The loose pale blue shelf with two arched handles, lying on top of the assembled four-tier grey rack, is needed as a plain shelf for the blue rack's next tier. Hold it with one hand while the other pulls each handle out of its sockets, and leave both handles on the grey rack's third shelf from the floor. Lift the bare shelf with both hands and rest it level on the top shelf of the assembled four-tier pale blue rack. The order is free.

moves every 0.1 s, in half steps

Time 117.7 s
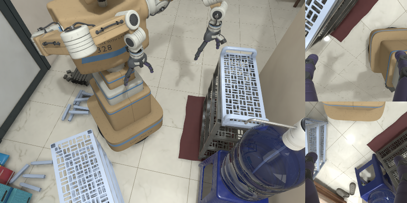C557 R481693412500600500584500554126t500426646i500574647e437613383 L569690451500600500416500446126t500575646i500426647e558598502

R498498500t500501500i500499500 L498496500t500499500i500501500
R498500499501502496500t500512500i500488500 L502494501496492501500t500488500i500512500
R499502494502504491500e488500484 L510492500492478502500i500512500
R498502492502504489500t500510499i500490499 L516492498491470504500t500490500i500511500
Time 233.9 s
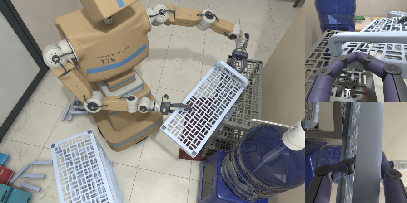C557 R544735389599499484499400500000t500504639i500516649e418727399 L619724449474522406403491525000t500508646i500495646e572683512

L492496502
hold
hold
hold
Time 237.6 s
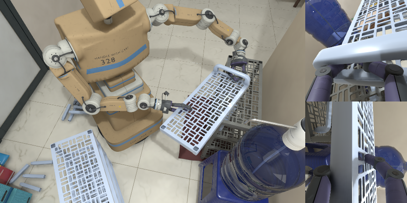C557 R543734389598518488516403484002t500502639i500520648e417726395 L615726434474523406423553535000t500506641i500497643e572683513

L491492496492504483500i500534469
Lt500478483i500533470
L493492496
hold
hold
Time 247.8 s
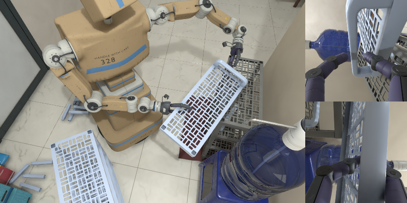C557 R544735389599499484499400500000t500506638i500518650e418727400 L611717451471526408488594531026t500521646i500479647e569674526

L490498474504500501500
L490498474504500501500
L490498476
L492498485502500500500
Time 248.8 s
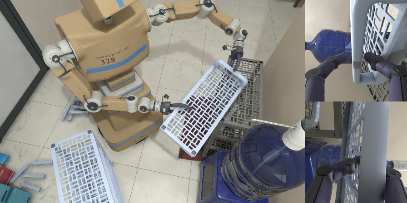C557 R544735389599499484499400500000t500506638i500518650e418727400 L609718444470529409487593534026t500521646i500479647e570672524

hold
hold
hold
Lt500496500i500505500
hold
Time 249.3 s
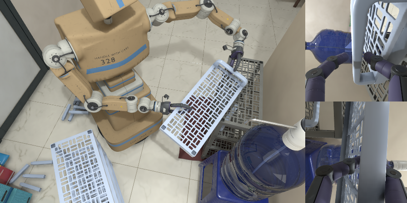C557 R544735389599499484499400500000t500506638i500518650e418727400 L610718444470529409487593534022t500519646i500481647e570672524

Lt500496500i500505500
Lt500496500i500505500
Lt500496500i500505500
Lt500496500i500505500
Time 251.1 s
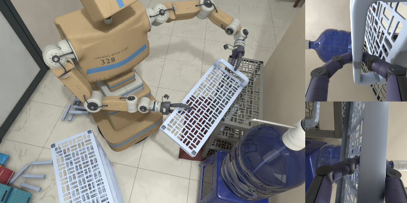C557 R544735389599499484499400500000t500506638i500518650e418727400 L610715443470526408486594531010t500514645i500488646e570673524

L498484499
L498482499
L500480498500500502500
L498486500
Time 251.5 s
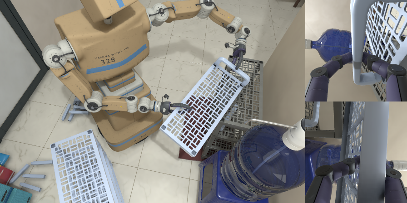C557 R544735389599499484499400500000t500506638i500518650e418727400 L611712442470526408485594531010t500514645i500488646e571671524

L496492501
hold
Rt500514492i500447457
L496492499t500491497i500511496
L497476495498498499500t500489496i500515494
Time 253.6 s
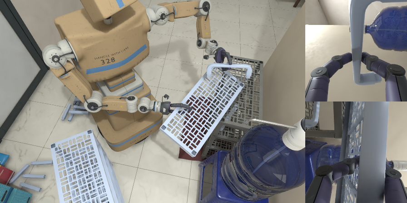C557 R544735389599499484499400500000t500505638i500517650e418727400 L592690428517465408506594465009t500513646i500488646e568677529

L460480505480476492500
L457480516486470495500
L451480526491468496500
L451482530493468496500e481546506
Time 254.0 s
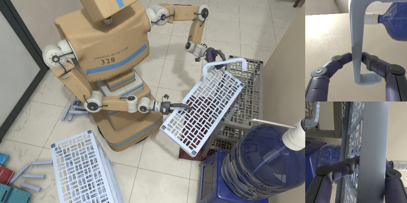C557 R544734389599499484499400500000t500505638i500517650e418727400 L584686432534454418518589458009t500513646i500488646e566684527

Rt500513493 L455490537493470496500e466562520
L458498549493472497500e450566534
L462508564495474497500e439556547
L464518576498476499500e432542559
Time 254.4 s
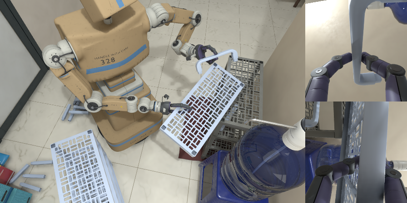C557 R544734389599499484499400500000t500505638i500517650e418727400 L575686442550451429528587460009t500513646i500488646e556696535

L466524584500478498500e423530565
L465528588500480498500e415522565
L465536586500480500500e403520561
L467542580500480500500e395522551
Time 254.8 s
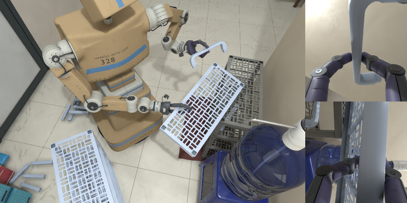C557 R544735389599499485499400500000t500505638i500517650e418727400 L570692459560452437534588465009t500513645i500488646e538701549

L472554566503480503500e388522540
L477568551506482509500e386520529
L480580539509482514500e386524512
L485592532512482516500e385526500
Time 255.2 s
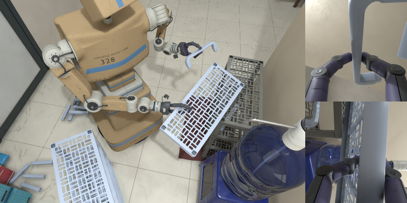C557 R543734389599499484499400500000t500505638i500517650e418727400 L564709474573459446533591476009t500513645i500488646e513705555

L487592524512482516500e398528487
Rt500512494 L488594521512482518500e423528477
L493590514511484522500
L496594509512484526500
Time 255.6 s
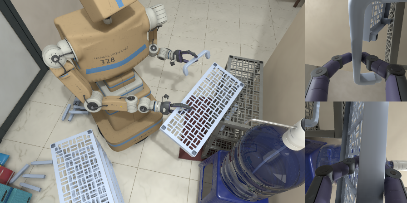C557 R543734389599499484499400500000t500505638i500517650e418727400 L562730479585474454523596487009t500513645i500488646e495711551

L500590500515484527500
L501590496515486529500
L511584493513486528500
L524576490513486528500
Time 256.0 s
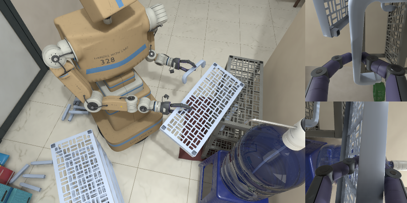C557 R543734389599499484499400500000t500505638i500517650e418727400 L563749479592493461506600497009t500513645i500488646e490717544

L544560488509488522500
L564548485505492513500
L580536481504492509500
L592530479504492509500
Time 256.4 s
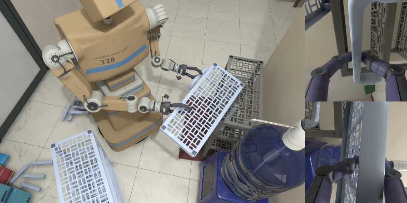C557 R544735389599499484499400500000t500505638i500517650e418727400 L578763475595508469493600503009t500513645i500488646e496724536

L592526481502494510500
L592526481502494508500e563522463
L565516487501494506500
L526502496
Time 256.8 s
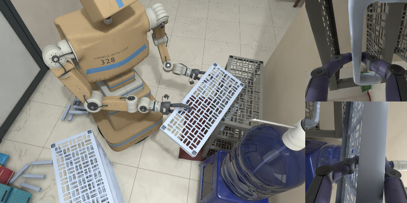C557 R544735389599499484499400500000t500505638i500517650e418727400 L596769472596513474488599504009t500513645i500488646e508729529

hold
hold
hold
Rt500512494i500447455
L498498499
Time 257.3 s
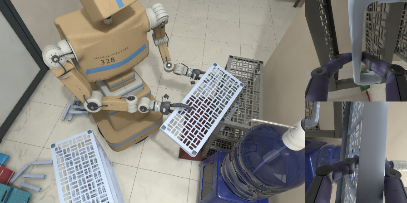C557 R543735389599499484499400500000t500505638i500517650e418727400 L597769472596513474487599504009t500513645i500488646e508729529

L500498498
hold
hold
L533498492
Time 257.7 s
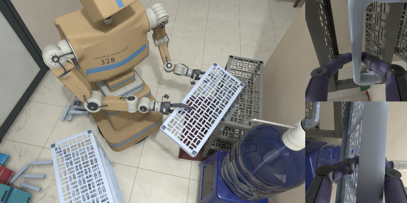C557 R544735389599499484499400500000t500505638i500517650e418727400 L597770471596513474487599504009t500513645i500488646e508729529

L571500486500500498500
L584500482
L582498483500500498500
L582498483500500498500
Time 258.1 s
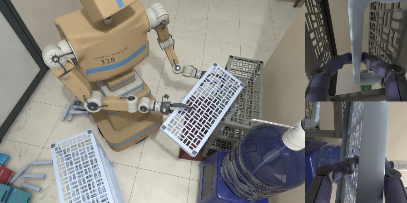C557 R544734389599499484499400500000t500505638i500517650e418727400 L614770468596511474489599503009t500513645i500488646e519731521

L578500484500500498500
L569500486
L561504488
L551506490
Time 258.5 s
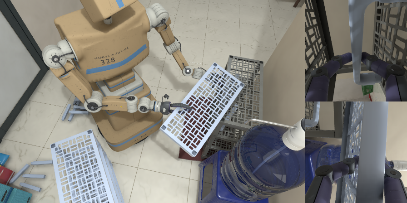C557 R544735389599499484499400500000t500505638i500517650e418727400 L628771465596510474490600503009t500513645i500488646e528731511

L541506492
L521502495
hold
hold
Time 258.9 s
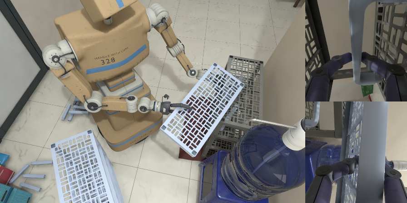C557 R544735389599499484499400500000t500505638i500517650e418727400 L636773463596510474490599503009t500513645i500488646e532731506

hold
hold
L498498500
Rt500511495i500447454 L498502500
L498504500
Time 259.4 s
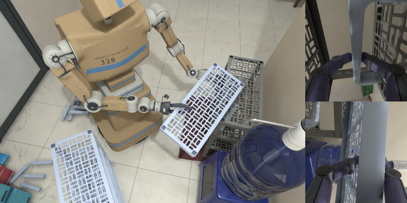C557 R544735389599499484499400500000t500505639i500517650e418727400 L636774463596511474490599503009t500513645i500488646e532731505

L498504500
L498502500
L498502500
L498500500
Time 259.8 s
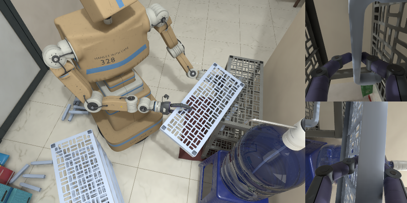C557 R544735389599499484499400500000t500505639i500517650e418727400 L636776463596511474490599503009t500513645i500488646e533731504

hold
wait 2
L498496500
Lt500495498i500509497
Lt500501500i500501500
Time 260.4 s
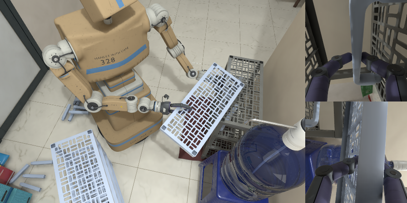C557 R544735389599499484499400500000t500504639i500517650e418727400 L636776463596511474490599503010t500513646i500487647e533731503

Lt500502500i500498500
Lt500504500i500496500
Lt500510500i500489500
Li500490500
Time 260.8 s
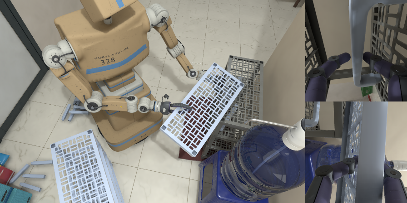C557 R544735389599499484499400500000t500504639i500517650e418727400 L636776463596511474490599503024t500521646i500480647e533731503

Lt500506500
Li500497500
hold
hold
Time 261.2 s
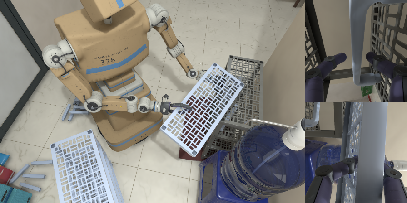C557 R544735389599499484499400500000t500504639i500517650e418727400 L636776463596511474490599503033t500525646i500476647e533731503

hold
hold
hold
L499494502
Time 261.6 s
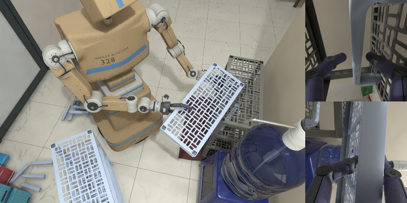C557 R544735389599499484499400500000t500504639i500517650e418727400 L636776463596511474490599503033t500525646i500476647e533731503

hold
hold
hold
L471492507
L442490516
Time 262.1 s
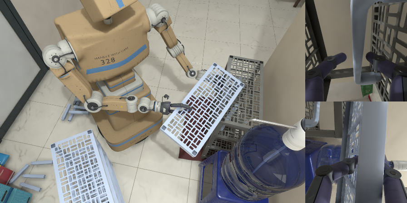C557 R544735389599499484499400500000t500504639i500517650e418727400 L635775464596511474490599503033t500525646i500476647e531731506

L426488525
L423486530
L422486537e456494557
L423486540498500499500t500506500i500494500e457490555
